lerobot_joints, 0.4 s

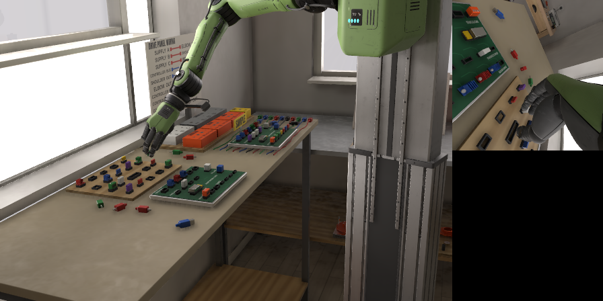R joints -46 83 99 -17 48, 381 -528 100, 15 -45 -88, 93 37 -3, 29, tips 15 25 125, 24 69 126, 7 69 125, -10 41 65. Torso joints 893. Base. Camera 1311 617 545, -70 -65 -30, -67 74 -4
{"j1.pos": -45.8, "j2.pos": 82.9, "j3.pos": 99.1, "j4.pos": -17.1, "j5.pos": 48.2, "grip.pos": 30, "thumb_x.pos": 14.9, "thumb_y.pos": 25.3, "thumb_z.pos": 124.7, "index_x.pos": 23.7, "index_y.pos": 68.9, "index_z.pos": 125.7, "middle_x.pos": 6.6, "middle_y.pos": 68.9, "middle_z.pos": 125.3, "ring_x.pos": -10.0, "ring_y.pos": 40.7, "ring_z.pos": 65.5, "t1.pos": 893.2, "forward.pos": 0.0, "left.pos": 0.0, "turn_left.pos": 0.0}

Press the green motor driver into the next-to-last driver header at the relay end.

{"j1.pos": -40.2, "j2.pos": 75.0, "j3.pos": 101.1, "j4.pos": -37.4, "j5.pos": 56.6, "grip.pos": 30, "thumb_x.pos": 15.0, "thumb_y.pos": 25.1, "thumb_z.pos": 124.8, "index_x.pos": 23.6, "index_y.pos": 69.2, "index_z.pos": 125.9, "middle_x.pos": 6.6, "middle_y.pos": 68.9, "middle_z.pos": 125.2, "ring_x.pos": -10.0, "ring_y.pos": 40.7, "ring_z.pos": 65.6, "t1.pos": 891.4, "forward.pos": 0.0, "left.pos": 0.0, "turn_left.pos": 0.0}
